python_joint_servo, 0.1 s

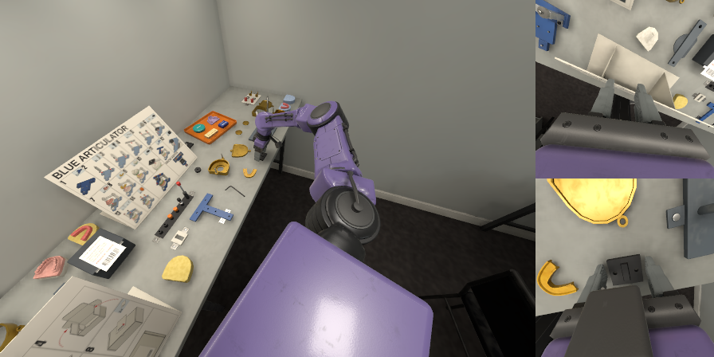R joints 99 67 43 61 -45 -59 -12, 520 -593 16, 17 3 -99, 19 -98 0, 65. L joints 158 83 43 113 -25 -135 -69, 403 401 316, 0 0 -100, 51 -86 0, 35. Torso joints 815. Base. Head -55 52. Camera 94 -61 674, 36 -50 -79, -82 -58 0
right.servo_j([1.736, 1.162, 0.754, 1.068, -0.780, -1.033, -0.201])
right.gripper.move(0.065)
left.servo_j([2.754, 1.449, 0.756, 1.977, -0.432, -2.361, -1.213])
left.gripper.move(0.035)
torso.move(0.815)
base.move(0.000, 0.000, 0.000)
head.move(-0.953, 0.905)

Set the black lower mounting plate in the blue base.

right.gripper.move(0.025)
